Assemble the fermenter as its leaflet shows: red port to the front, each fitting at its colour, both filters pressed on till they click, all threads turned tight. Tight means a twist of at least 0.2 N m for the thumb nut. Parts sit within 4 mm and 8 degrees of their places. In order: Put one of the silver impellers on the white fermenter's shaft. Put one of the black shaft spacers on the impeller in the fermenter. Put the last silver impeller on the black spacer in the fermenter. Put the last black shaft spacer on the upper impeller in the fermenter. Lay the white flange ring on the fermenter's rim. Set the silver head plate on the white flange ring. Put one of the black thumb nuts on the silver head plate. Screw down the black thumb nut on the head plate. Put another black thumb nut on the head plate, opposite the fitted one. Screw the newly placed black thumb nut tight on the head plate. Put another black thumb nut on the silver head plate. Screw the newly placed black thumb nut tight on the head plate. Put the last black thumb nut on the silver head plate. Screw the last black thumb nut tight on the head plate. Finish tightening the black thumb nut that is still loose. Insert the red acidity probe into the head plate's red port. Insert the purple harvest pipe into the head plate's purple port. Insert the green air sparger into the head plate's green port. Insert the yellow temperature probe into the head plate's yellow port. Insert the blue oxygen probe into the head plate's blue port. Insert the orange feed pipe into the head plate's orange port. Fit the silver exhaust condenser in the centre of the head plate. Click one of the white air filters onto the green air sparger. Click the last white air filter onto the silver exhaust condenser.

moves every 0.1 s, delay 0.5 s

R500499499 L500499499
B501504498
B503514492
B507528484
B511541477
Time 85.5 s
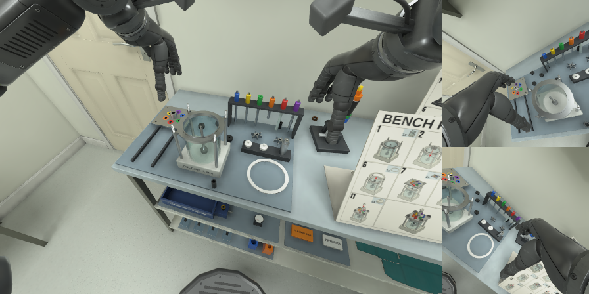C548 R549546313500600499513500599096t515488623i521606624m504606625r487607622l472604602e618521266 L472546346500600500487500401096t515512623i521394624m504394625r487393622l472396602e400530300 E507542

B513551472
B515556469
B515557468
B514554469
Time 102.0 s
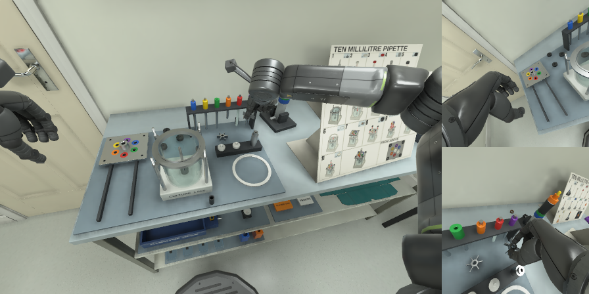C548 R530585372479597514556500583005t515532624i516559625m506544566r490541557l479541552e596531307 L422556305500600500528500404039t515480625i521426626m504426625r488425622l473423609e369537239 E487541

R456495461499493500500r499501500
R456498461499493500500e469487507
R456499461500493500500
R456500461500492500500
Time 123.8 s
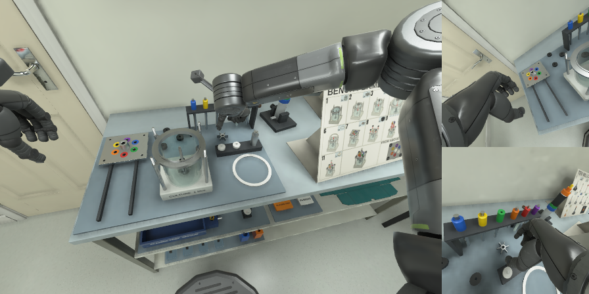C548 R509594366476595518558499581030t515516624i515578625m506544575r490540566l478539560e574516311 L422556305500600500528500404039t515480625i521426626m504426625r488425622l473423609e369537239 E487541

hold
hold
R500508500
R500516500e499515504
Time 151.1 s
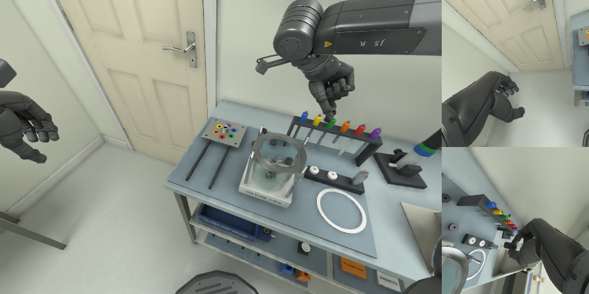C548 R570559336544578454565508576003t515533624i516558625m506544563r490542556l478542551e597504293 L422556305500600500528500404039t515480625i521426626m504426625r488425622l473423609e369538239 E487541

R473523486499492501500
R484532492
R494532497500499501500
R499522499
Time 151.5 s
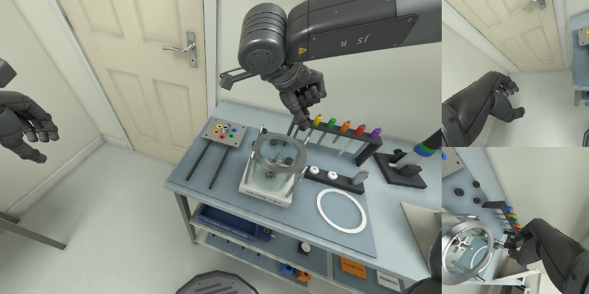C548 R551559327553578465546508588003t515533624i516558625m506544563r490542556l478542551e586496294 L422556305500600500528500404039t515480625i521426626m504426625r488425622l473423609e369538240 E487541

R501510499
hold
hold
hold
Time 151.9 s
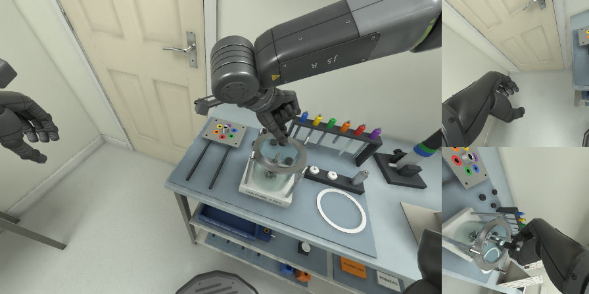C548 R541568323556577470537509592003t515533624i516558625m506544563r490542556l478542551e577496298 L422556305500600500528500404039t515480625i521426626m504426625r488425622l473423609e369538240 E487541

hold
hold
R502500499t503511497i502490497m500501500r500501500
R503500499
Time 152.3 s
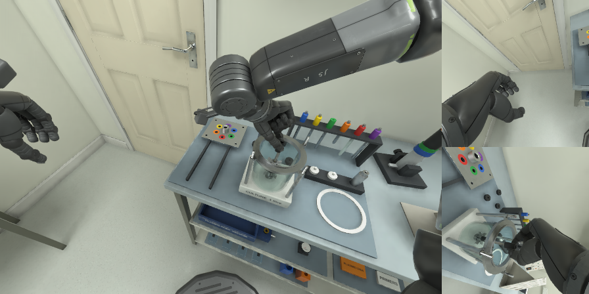C548 R541572323556578471536509593003t515533624i516558625m506544563r490542556l478542551e576499301 L422556305500600500528500404039t515480625i521426626m504426625r488425622l473423609e369538239 E487541

hold
hold
hold
hold
R501500499501500499500e497497499
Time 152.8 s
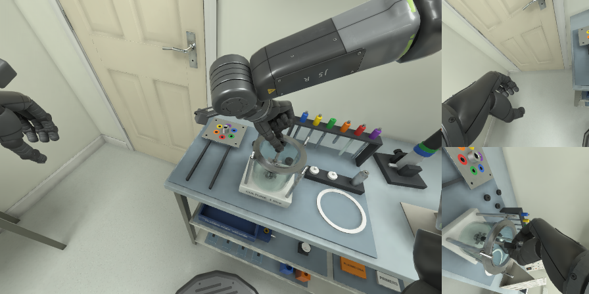C548 R541572323555578470536509593003t516534624i516559625m506545563r490542556l478542551e576499301 L422556305500600500528500404039t515480625i521426626m504426625r488425622l473423609e369538239 E487541

R501501499e496497499
R501501499502500499500
R501501498
R501500498502500499500
R501501499
R501502499
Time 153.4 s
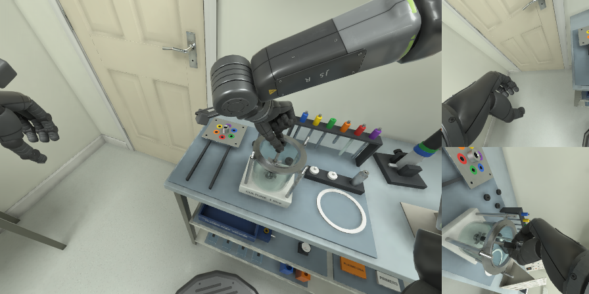C548 R541573323556578471536508593003t516534624i516559625m506545563r490543556l478542551e575498300 L422556305500600500528500404039t515480625i521426626m504426625r488425622l473423609e369538239 E487541

R501503499501500500500
R501503498
R501504499
R501505499
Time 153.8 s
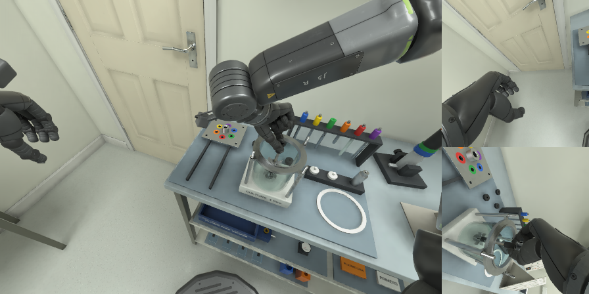C548 R541573323557578472537506593003t516534624i516559625m506545563r490543556l478542551e575498301 L422556305500600500528500404039t515480625i521426626m504426625r488425622l473423609e369538239 E487541

R501505499
hold
hold
hold
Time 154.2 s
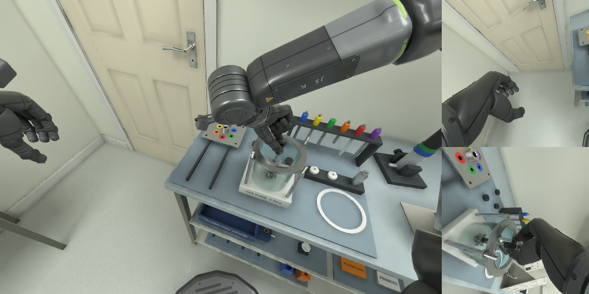C548 R541574323557578473537505593003t516534624i516559625m506545563r490543556l478542551e574499301 L422556305500600500528500404039t515480625i521426626m504426625r488425622l473423609e369538239 E487541

R502502499501500502500
R502504499502500504500
R503504499503501508500
R503501499504501510500
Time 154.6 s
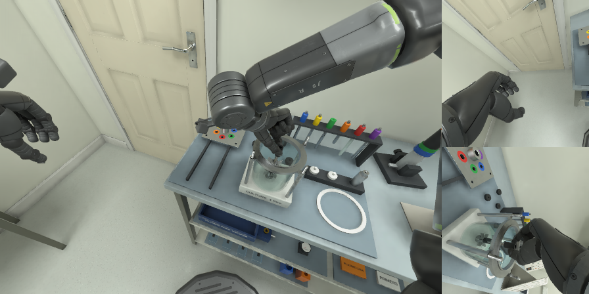C548 R541576322557578473537505593003t516534624i516559625m506545563r490543556l478542551e574499302 L422556305500600500528500404039t515480625i521426626m504426625r488425622l473423609e369538239 E487541

R503499499504500511500
R502499499504500511500
R502499499504501511500
R503499499505501511500
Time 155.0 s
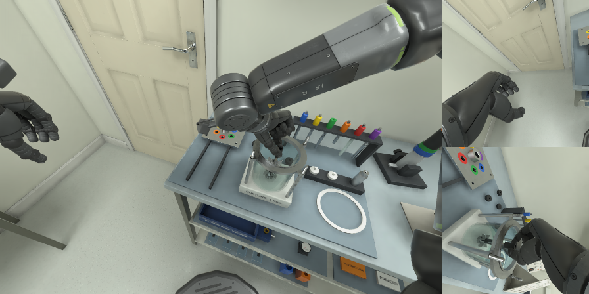C548 R542578322555580475537505593003t516534624i516559625m506545563r490543556l478542551e575500302 L422556305500600500528500404039t515480625i521426626m504426625r488425622l473423609e369538239 E487541

R503499499505501511500
R502500498504500512500
R502500498504500511500
R503501499504501511500
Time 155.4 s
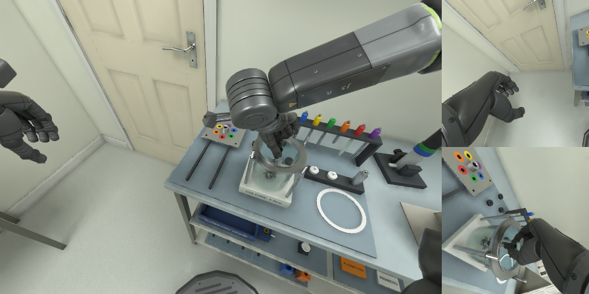C547 R542578322542588479537505593003t516534624i516559625m506545563r490543556l478542551e583501300 L422556305500600500528500404039t515480625i521426626m504426625r488425622l473423609e369538240 E487541

R502507499503501507500e512505496
R501513499501500504500
R500511499
hold
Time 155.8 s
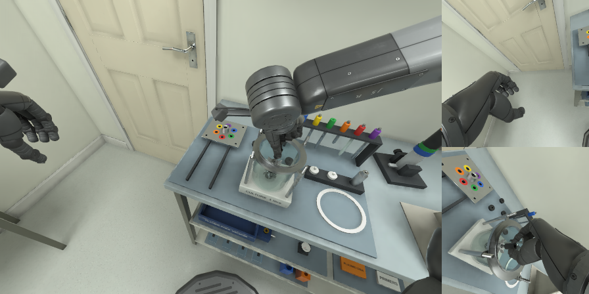C548 R542579322527595484536505593003t516534624i516559625m506545563r490543556l478542551e592503296 L422556305500600500528500404039t515480625i521426626m504426625r488425622l473423609e369538240 E487541

hold
hold
hold
hold
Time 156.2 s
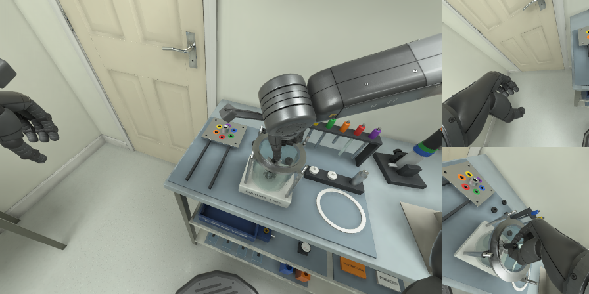C547 R542582322519597487537505593003t516534624i516559625m506545563r490543556l478542551e597505295 L422556305500600500528500404039t515480625i521426626m504426625r488425622l473423609e368538240 E487541

R500499500
hold
hold
Rt501505499i501494498
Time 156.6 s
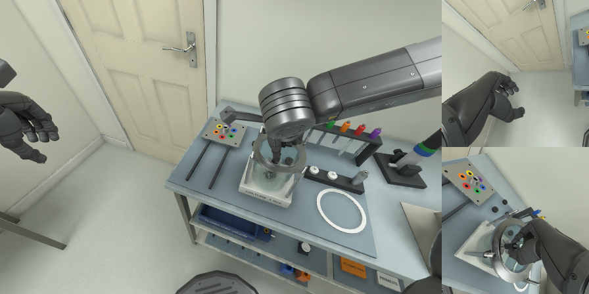C548 R542583322519597487537505593003t516534624i516559625m506545563r490543556l478542551e597506295 L422556305500600500528500404039t515480625i521426626m504426625r488425622l473423609e369538240 E487541

Rt500499500i500499500
Ri500501500
Rt500499500i500502500
Rt501499500i500502500
Rt500498500i499503500
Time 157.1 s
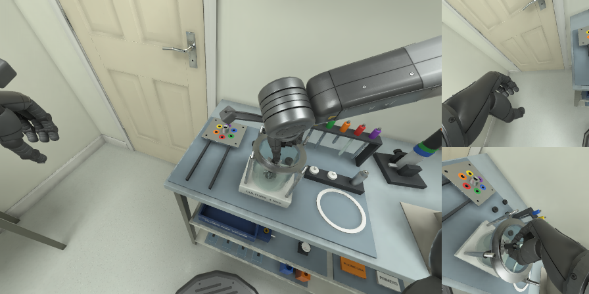C548 R542583322519597487537505593003t516534624i516559625m506545563r490543556l478542551e597506295 L422556305500600500528500404039t515480625i521426626m504426625r488425622l473423609e369538240 E487541

Rt500495500i499506500m500498503r500500503l500499503
Rt499496500m500498505r500499504
Rm500499508r500498507l501498506
Rl500499503
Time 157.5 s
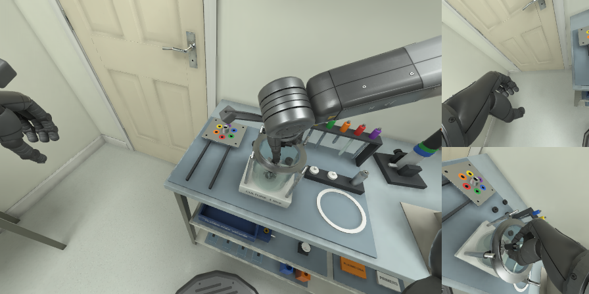C548 R542583322519597487537505593006t516532624i516561626m506545563r490543556l478542551e597506295 L422556305500600500528500404039t515480625i521426626m504426625r488425622l473423609e369538239 E487541

Rm500500504r500501503l500500503
Rm500500502r500500502l500500502
Rm500500502r500500502
Rm500500502
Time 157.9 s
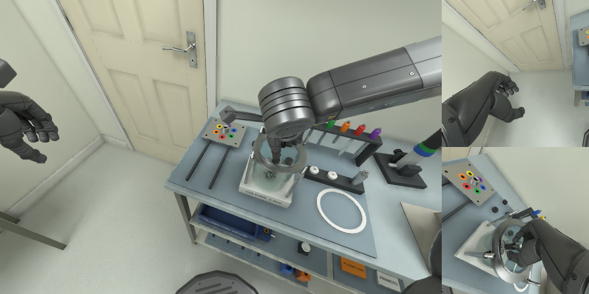C548 R542583322519597487537505593012t516527624i516566626m506543567r490542559l478541554e597506295 L422556305500600500528500404039t515480625i521426626m504426625r488425622l473423609e369538239 E487541

Rm500501502l501500501
R500497499r500499501
R500488499
R500476499l500499501
R501464499
R501458499
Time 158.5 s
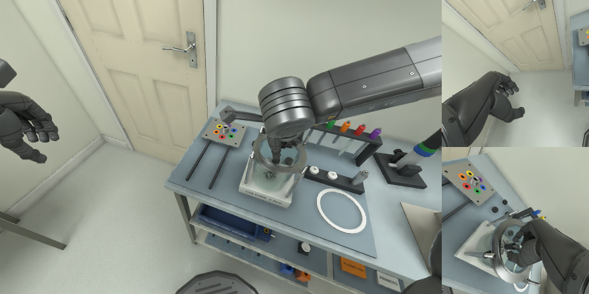C548 R542583322519597487537505593013t515527624i516567626m507543573r490541565l478540558e597506295 L422556305500600500528500404039t515480625i521426626m504426625r488425622l473423609e369538239 E487541

R501458499e503485484
R501465499
R500478499
hold
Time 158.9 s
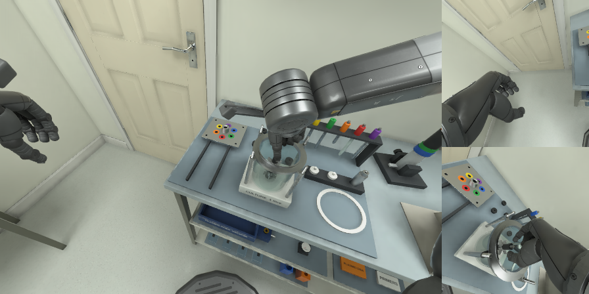C548 R542578322519597487537505593014t515527624i516567626m507544574r490540566l479540559e598505293 L422556305500600500528500404039t515480625i521426626m504426625r488425622l473423609e369538239 E487541

hold
R501500500
hold
hold
